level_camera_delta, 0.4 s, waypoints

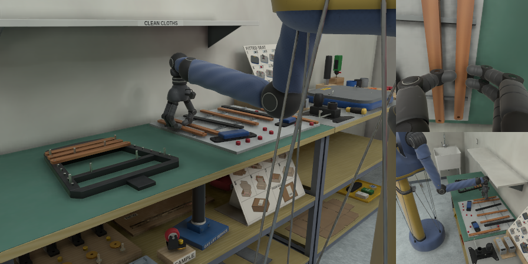R -73 411 1478, 0 100 0, -74 0 -67, 18, tips 0 -23 159, 15 18 161, -15 18 160. Base. Camera 1199, 0 28 96, 100 0 0

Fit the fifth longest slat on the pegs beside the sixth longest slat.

R490458487500507500485t500505498i500496498m500496499 B500500500
